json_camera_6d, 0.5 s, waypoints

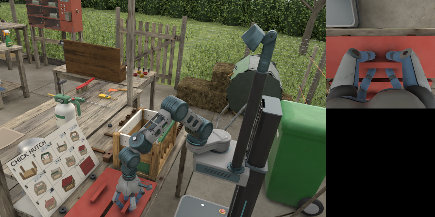R -159 435 1125, -8 89 45, -90 13 -41, 47, tips 0 -33 157, 33 0 157, 0 33 158, -33 0 158. Base. Camera 950, 8 -89 -45
{"arm": {"position": [-0.159, 0.435, 1.125], "rotation": [0.423, 0.441, -0.792, -0.903, 0.132, -0.409], "gripper": 0.047, "thumb": [0.000, -0.033, 0.157], "index": [0.033, 0.000, 0.157], "middle": [0.000, 0.033, 0.158], "ring": [-0.033, 0.000, 0.158]}, "base": [0.000, 0.000, 0.000]}

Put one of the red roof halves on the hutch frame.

{"arm": {"position": [-0.159, 0.435, 1.125], "rotation": [0.423, 0.441, -0.792, -0.903, 0.132, -0.409], "gripper": 0.017, "thumb": [0.000, -0.023, 0.157], "index": [0.023, 0.000, 0.156], "middle": [0.000, 0.020, 0.157], "ring": [-0.018, 0.000, 0.156]}, "base": [0.000, 0.000, 0.000]}
